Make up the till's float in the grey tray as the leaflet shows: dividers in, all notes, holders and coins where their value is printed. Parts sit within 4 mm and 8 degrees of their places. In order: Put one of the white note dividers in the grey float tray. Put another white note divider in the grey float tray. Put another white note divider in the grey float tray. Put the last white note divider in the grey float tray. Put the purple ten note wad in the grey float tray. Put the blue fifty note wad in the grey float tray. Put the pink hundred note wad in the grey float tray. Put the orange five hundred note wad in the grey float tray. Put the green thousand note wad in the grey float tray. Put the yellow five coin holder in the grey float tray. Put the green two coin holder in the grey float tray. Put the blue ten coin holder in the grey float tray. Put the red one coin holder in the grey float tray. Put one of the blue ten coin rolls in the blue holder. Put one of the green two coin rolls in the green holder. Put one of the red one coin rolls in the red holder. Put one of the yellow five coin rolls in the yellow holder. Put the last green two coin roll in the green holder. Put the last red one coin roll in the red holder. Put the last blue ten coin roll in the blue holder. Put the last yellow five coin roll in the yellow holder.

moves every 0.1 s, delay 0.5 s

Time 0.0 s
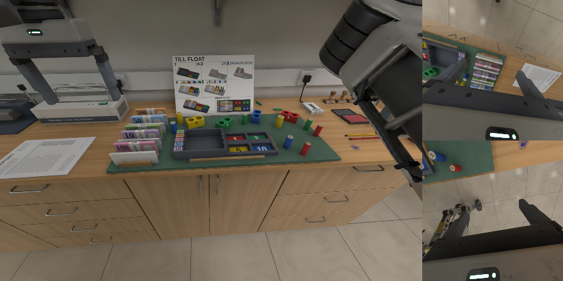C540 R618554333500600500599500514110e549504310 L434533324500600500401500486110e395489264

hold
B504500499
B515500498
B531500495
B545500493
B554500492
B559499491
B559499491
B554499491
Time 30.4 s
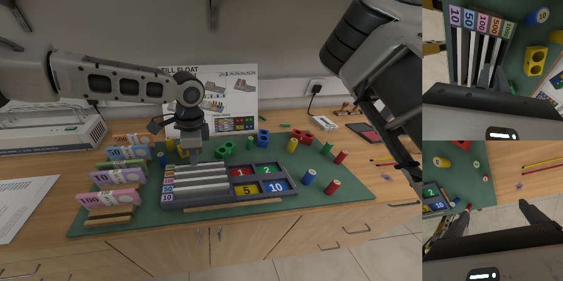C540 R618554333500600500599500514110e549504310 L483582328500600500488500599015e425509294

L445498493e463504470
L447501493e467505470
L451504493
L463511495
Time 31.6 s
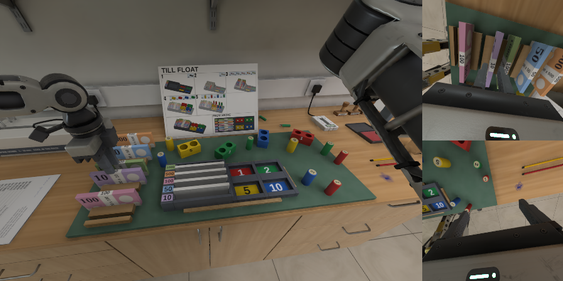C540 R618554333500600500599500514110e549504310 L429582320500600500488500599023e384511266

L500514500
L500513500
L500508500
hold
hold
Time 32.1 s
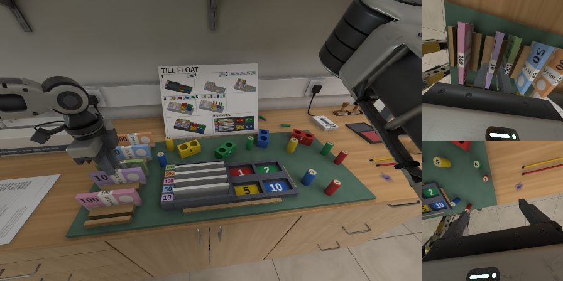C540 R618554333500600500599500514110e549504310 L429584320500600500488500599023e384511266

L500500500500500500477
hold
hold
hold
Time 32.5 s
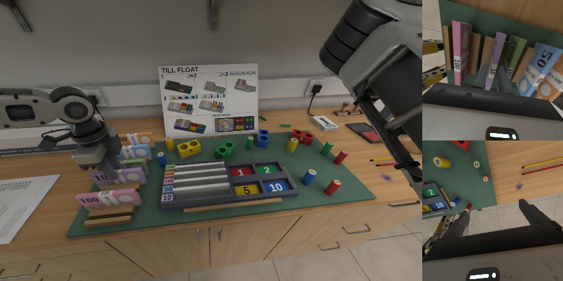C540 R618554333500600500599500514110e549504310 L429588320500600500488500599023e384513267

L500497500
L501484500
L504471499e501485495
L517467496
L531471493
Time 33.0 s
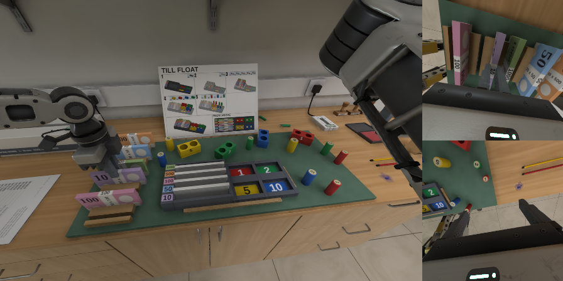C540 R618554333500600500599500514110e549504310 L429588320500600500488500599011e384513267

L542477491
L549481489
L553484488e527483520
L554487488e531483520
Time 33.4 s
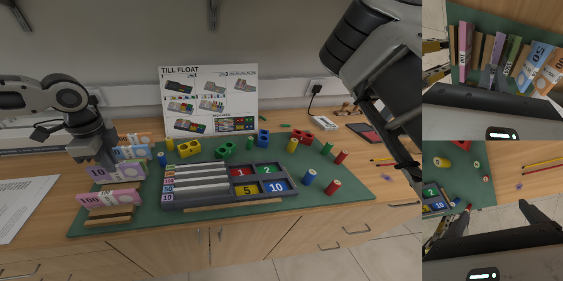C540 R618554333500600500599500514110e549504310 L431580320500600500487500599011e385510266

L554489488e534485520
L554491488e537487520
L555494488e539489519
L554497488e541492518
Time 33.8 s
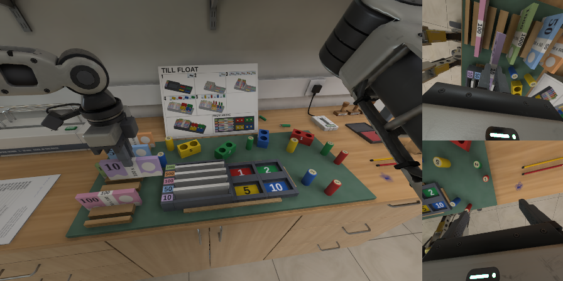C540 R618554333500600500599500514110e549504310 L449570316499600500488500599011e392504272

L547500489e538495515
L538505491e532499512
L524512495e520503509
L510516498e510506506
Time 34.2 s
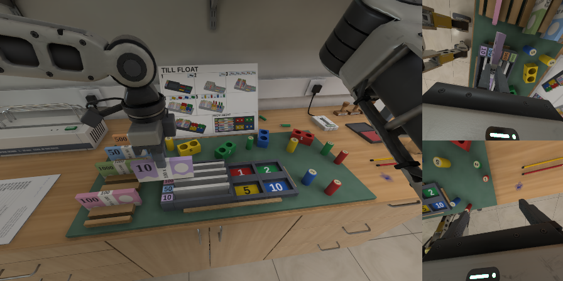C540 R618554333500600500599500514110e549504310 L473566311499600500488500599011e406497281

L502511500
L500504500
hold
hold
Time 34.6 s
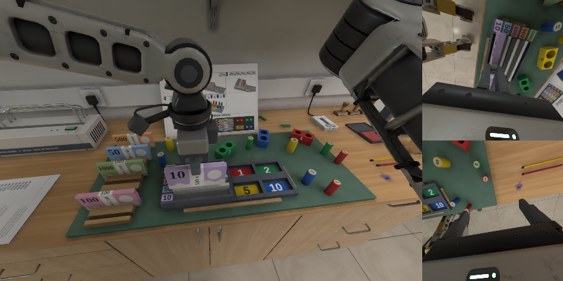C540 R618554333500600500599500514110e549504310 L491567307500600500488500599011e423495287

L500502500
L500505500
L500512500
L499518500
L499521500
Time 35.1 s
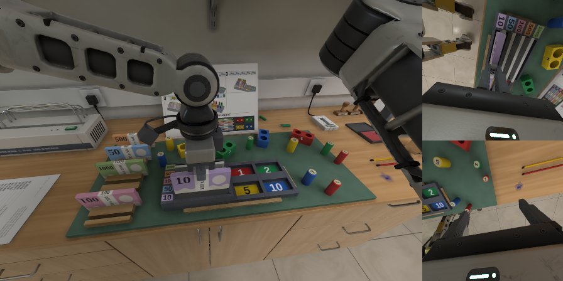C540 R618554333500600500599500514110e549504310 L493571306500600500488500599011e425496289

L500520500
L500520500
L500519499e504506504
L500513499
